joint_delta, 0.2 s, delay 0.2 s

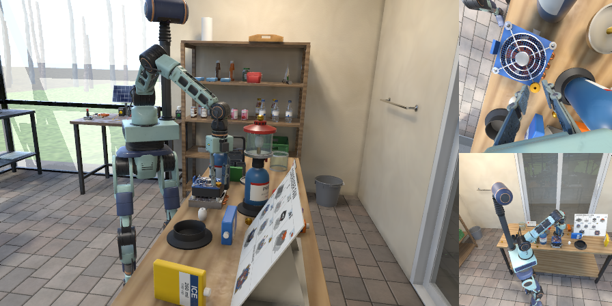R joints 2 57 40 85 -42 54 -137, 555 221 124, 0 0 -100, -13 99 0, 35. Torso joints 444. Base. Camera 1715 -202 573, -90 36 -26, 37 93 3

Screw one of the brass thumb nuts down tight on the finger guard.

R477486461499541486658478
